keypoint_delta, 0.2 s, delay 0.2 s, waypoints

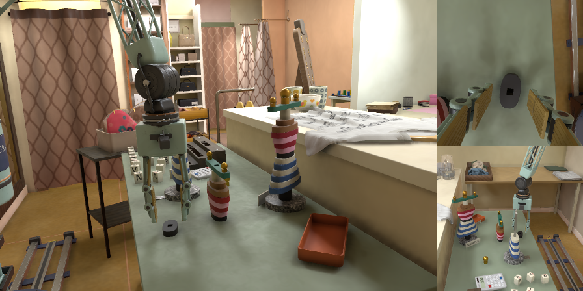R -148 359 842, 0 100 0, -100 0 -7, 65. Base. Camera 416, -1 22 98, 100 4 0

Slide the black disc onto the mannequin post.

R500528500500500500500500500
